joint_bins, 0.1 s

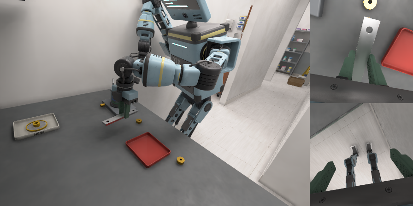R joints 160 -4 -147 122 -40 28 -115, 358 -71 118, 0 0 -100, 0 -100 0, 110. L joints 100 42 -81 73 83 -90 -126, 587 323 97, 0 0 -100, -40 91 0, 25. Torso joints 466. Base. Camera 747 882 461, -43 -78 -46, -90 42 12

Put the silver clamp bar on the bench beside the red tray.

128 128 128 128 128 128 128 255 122 128 128 122 126 134 114 0 128 128 128 128
